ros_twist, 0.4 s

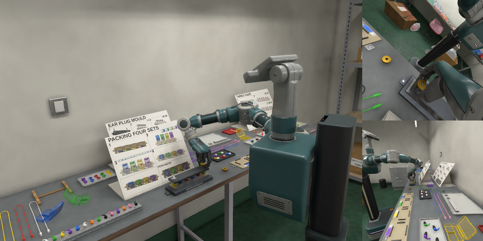R 498 -223 82, 1 0 -100, -100 7 -1, 22, tips 15 26 124, 24 63 125, 6 64 126, -10 40 64, -21 39 58. Base. Camera -186 806 668, 60 -75 -27, -79 -61 -5

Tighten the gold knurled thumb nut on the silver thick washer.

twist: {linear: {x: 0.001, y: -0.001, z: -0.002}, angular: {x: 0.02, y: 0.00, z: -1.75}}
gripper: {position: 0.007}
thumb: {thumb_x: 0.000, thumb_y: 0.000, thumb_z: 0.000}
index: {index_x: 0.001, index_y: -0.003, index_z: -0.002}
middle: {middle_x: 0.000, middle_y: 0.000, middle_z: 0.000}
ring: {ring_x: 0.000, ring_y: 0.000, ring_z: -0.004}
little: {little_x: 0.002, little_y: 0.003, little_z: -0.008}
cmd_vel: {linear: {x: 0.000, y: 0.000}, angular: {z: 0.000}}
